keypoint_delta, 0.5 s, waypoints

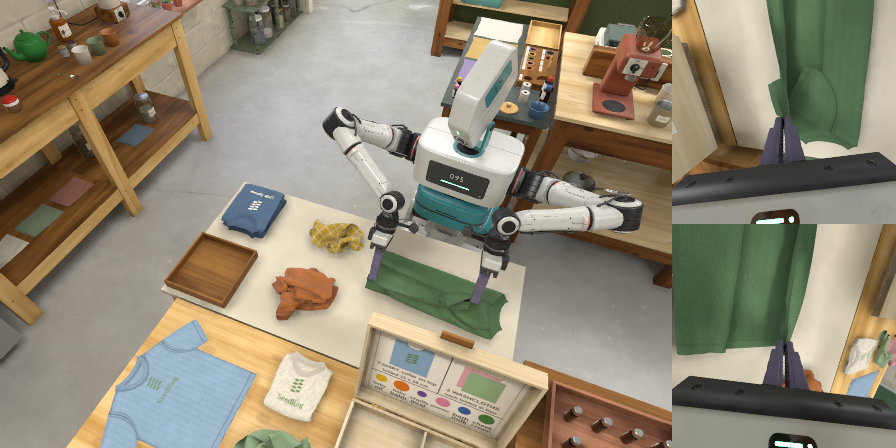R 122 1158 757, -19 87 -45, -33 -48 -81, 5. L 415 1099 639, -16 91 -37, 35 40 85, 4. Base. Camera 2018, 0 76 64, 100 0 0

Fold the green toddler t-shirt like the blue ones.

R511524526490486474488475471 L520540549493494482491485477 B500500500
